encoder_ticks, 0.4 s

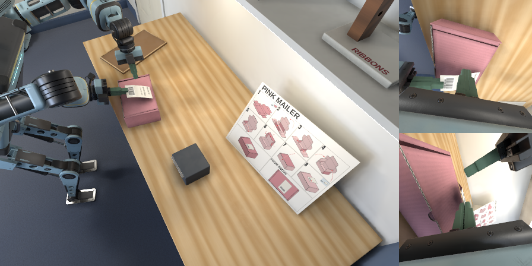R joints 139 1 -134 123 -164 95 49, 527 -16 886, 97 11 -22, 22 4 98, 0. L joints 133 25 -103 85 -71 67 -26, 578 56 900, 4 -30 -95, 99 12 1, 0. Torso joints 343. Base. Camera 712 -805 1694, 10 53 -84, 98 -19 0
3633,2062,519,3448,183,3133,2605,0,3560,2327,875,3016,1236,2808,1749,0,343,0,0,2048

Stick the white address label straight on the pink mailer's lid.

3614,2011,466,3431,183,3151,2670,0,3521,2215,869,2932,1219,2779,1763,0,340,0,0,2048
